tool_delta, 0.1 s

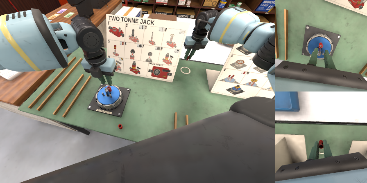R 322 414 541, 0 100 0, 100 0 1, 15. L -140 355 288, 0 100 0, 98 0 -19, 21. Base. Camera 478, 0 83 55, 100 0 0

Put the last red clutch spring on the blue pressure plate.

R468510476500500500492 L471519486500500500500 B500500500
